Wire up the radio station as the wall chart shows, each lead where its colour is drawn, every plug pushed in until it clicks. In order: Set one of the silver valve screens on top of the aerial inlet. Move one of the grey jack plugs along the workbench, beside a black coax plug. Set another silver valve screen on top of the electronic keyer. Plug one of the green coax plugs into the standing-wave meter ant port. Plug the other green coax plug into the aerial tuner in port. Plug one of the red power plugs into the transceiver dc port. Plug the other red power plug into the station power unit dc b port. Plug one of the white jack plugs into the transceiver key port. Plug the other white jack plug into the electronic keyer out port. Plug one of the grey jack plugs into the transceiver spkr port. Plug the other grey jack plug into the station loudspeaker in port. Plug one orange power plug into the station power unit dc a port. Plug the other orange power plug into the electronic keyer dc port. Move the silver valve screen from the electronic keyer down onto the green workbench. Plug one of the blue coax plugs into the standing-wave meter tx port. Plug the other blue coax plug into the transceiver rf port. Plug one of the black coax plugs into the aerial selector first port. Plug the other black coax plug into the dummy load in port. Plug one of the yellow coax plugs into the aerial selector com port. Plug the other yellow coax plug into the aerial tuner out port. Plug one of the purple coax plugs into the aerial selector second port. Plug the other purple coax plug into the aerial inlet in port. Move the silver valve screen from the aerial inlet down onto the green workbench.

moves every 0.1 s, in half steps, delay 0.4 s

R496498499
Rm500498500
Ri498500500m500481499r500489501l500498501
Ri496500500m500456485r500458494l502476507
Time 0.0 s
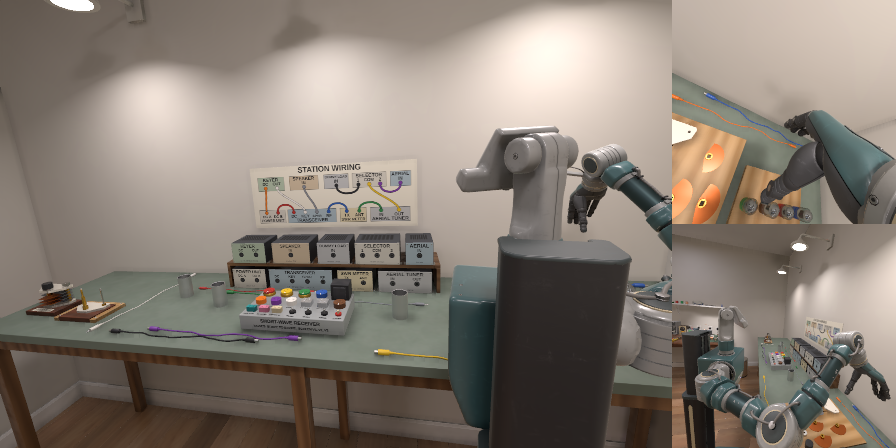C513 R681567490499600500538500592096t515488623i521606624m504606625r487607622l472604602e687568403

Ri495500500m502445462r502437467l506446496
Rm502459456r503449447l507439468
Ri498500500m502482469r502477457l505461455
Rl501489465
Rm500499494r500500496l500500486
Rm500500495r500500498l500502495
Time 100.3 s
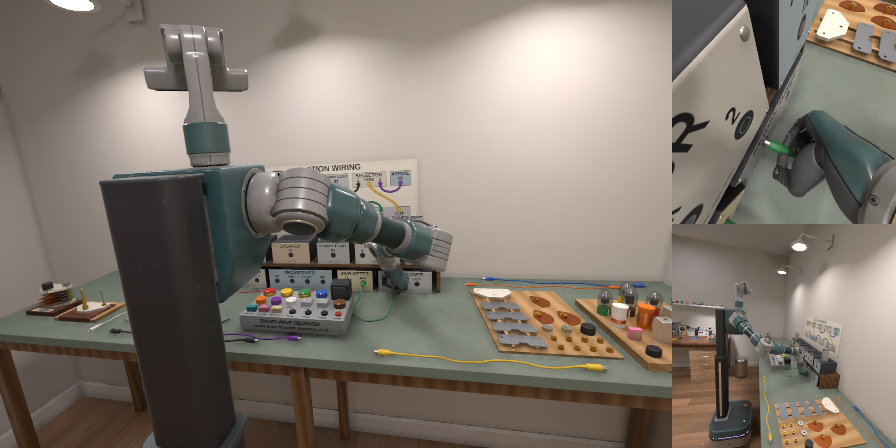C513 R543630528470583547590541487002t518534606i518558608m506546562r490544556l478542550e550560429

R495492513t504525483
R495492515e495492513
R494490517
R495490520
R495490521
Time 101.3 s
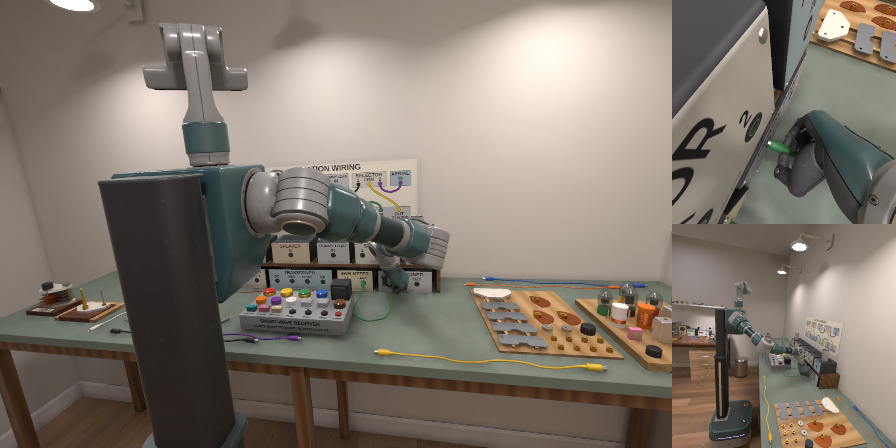C513 R543630529470583547590540486001t517536605i518559608m506546562r490544556l478542550e549559432

R497496508t502513493i503485492
R499498502t500499500i500499500
R500500500i500501500
R497500501t500498500i500501500
Rt500498500i500501500
Rt500497501i500501500
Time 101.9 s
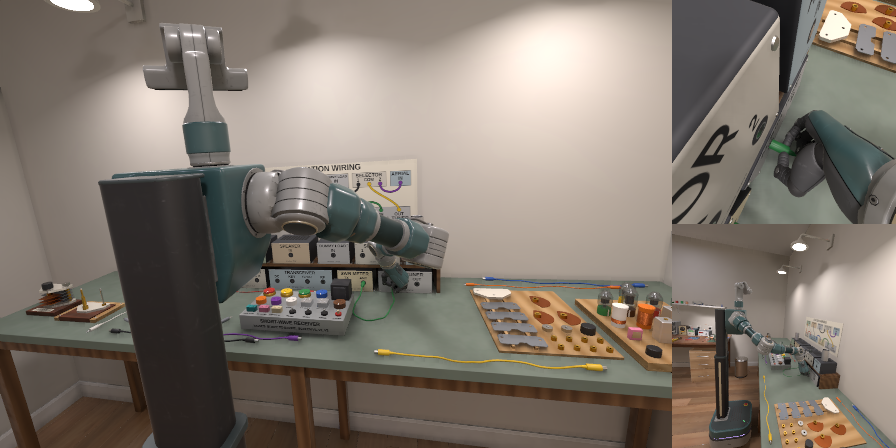C513 R543629530470583547590541487001t518536605i518559608m506546562r490544556l478542550e549559432

Rt500492502i499506499m500499504r500498504l500499503
Rt500494501i499506499m500499506r500499504
Rr500499504l501498506
Ri500501500m500500506r500497504l501499503
R501500496i500499500m500500505r500498504
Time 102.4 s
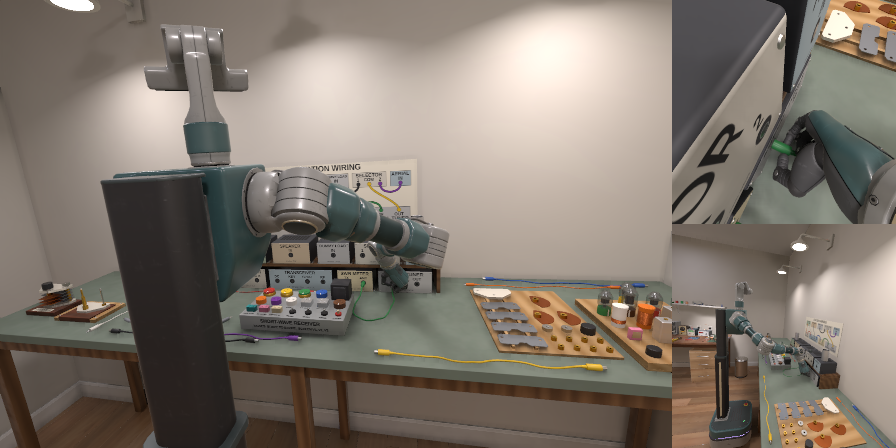C513 R543630531469583547590541488006t518533605i518562609m506546562r490544556l478542550e549559432

Rm500499505r500499504l500500502
Rm500499503r500501503
Rr500500502
Rr500500502l500500502
hold
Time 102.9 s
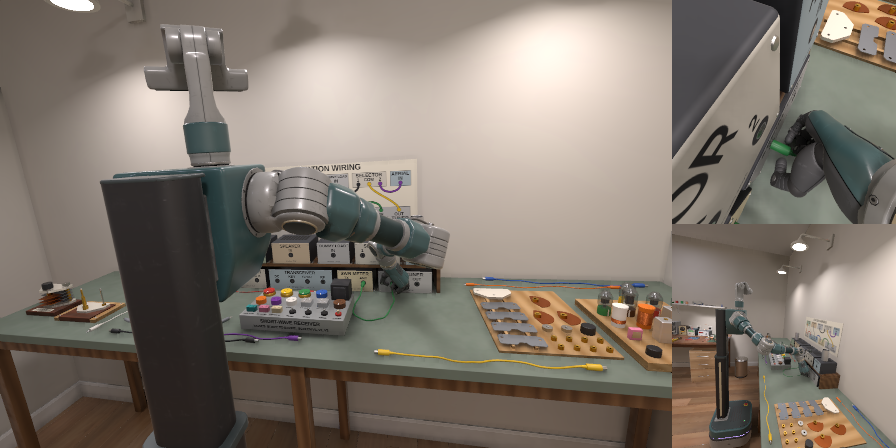C513 R543630530469583547591541488014t518527606i517568608m506544571r490540562l478540556e549559431

R489486494500496500500t500501500i500499500
R474464489499490497500l501499501
R450448486500480494500
R420450491501470490500
R395456497501462490500e500490511
R394464499500462487500e494494517
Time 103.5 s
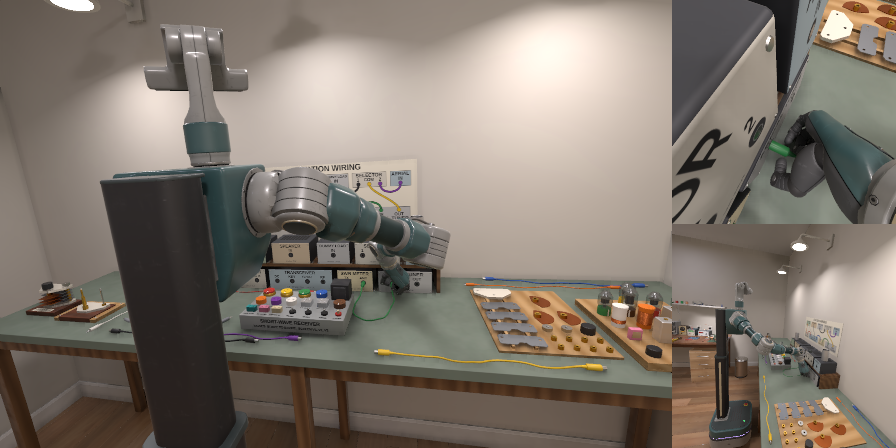C513 R543628529469583547591541489013t518527606i517567608m506543574r490540566l478540559e550558430

R396468499502462488500e491494520
R396472499504462489500e486500523
R396474501504460489500e484498526
R392478500504460489500e479502529
R392482500506462489500e476504532
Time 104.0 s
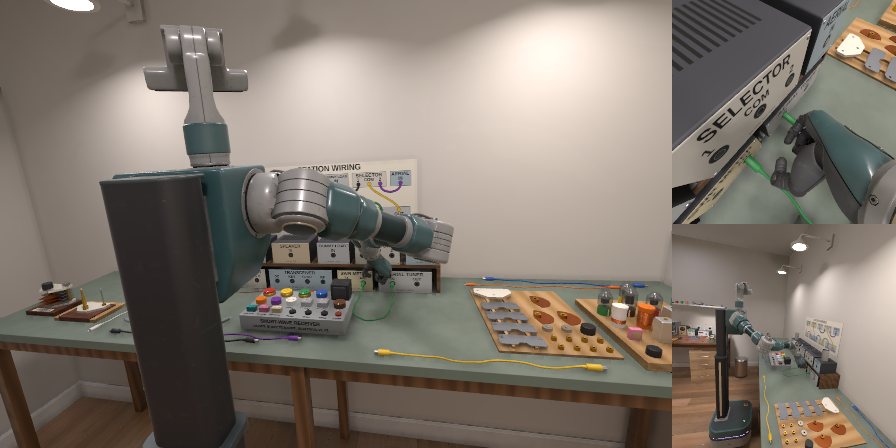C513 R524618528465585539594533512012t518528606i517566608m506543574r490540566l479539560e551556431

R392488500506462489500e472508532
R392494500508462490500e469508534
R391492502507460492500
R392492500509460493500
R392490500509462493500
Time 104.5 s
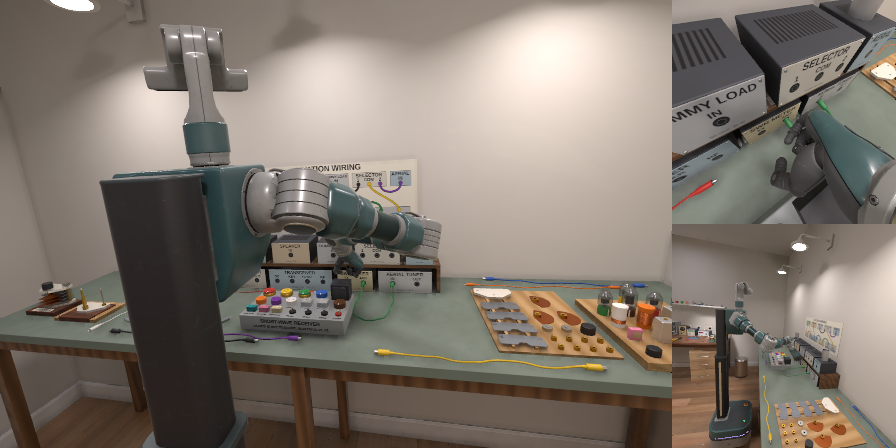C513 R497612528462588530587523544012t518528606i517566608m506543574r490540566l479539560e546556438

R392490500509462493500e462502535
R391486502511462493500e459496538
R396486501511462493500e460496537
R401488499510464495500e459500532
R413490499508470496500e463502525
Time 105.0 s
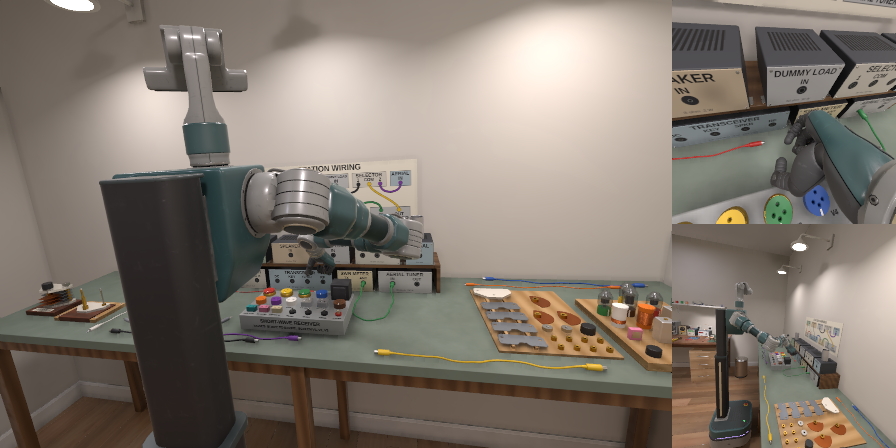C513 R470610527460589522568512573012t518528606i517566608m506543574r490540566l479539560e537558447

R432492499507476498500e470500519
R456494499504484499500
hold
R494498498
hold
